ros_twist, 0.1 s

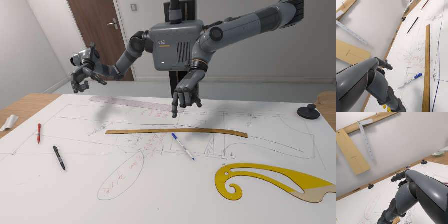R 519 -277 198, 47 74 -48, 86 -49 9, 71, tips 17 -13 122, 29 105 124, 6 44 75, -13 40 67. L 541 129 131, 32 16 -93, -80 57 -17, 71, tips 17 13 122, 29 -105 124, 6 -44 75, -13 -40 67. Camera 993 204 475, -75 -26 -60, -24 96 -11

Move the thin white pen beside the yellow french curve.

right_twist: {linear: {x: 0.000, y: 0.000, z: 0.000}, angular: {x: 0.00, y: 0.00, z: 0.00}}
right_gripper: {position: 0.071}
right_thumb: {thumb_x: 0.000, thumb_y: 0.000, thumb_z: 0.000}
right_index: {index_x: 0.000, index_y: 0.000, index_z: 0.000}
right_middle: {middle_x: 0.000, middle_y: 0.000, middle_z: 0.000}
right_ring: {ring_x: 0.000, ring_y: 0.000, ring_z: 0.000}
left_twist: {linear: {x: 0.005, y: 0.013, z: -0.004}, angular: {x: 0.04, y: 0.00, z: 0.00}}
left_gripper: {position: 0.071}
left_thumb: {thumb_x: 0.000, thumb_y: 0.000, thumb_z: 0.000}
left_index: {index_x: 0.000, index_y: 0.000, index_z: 0.000}
left_middle: {middle_x: 0.000, middle_y: 0.000, middle_z: 0.000}
left_ring: {ring_x: 0.000, ring_y: 0.000, ring_z: 0.000}
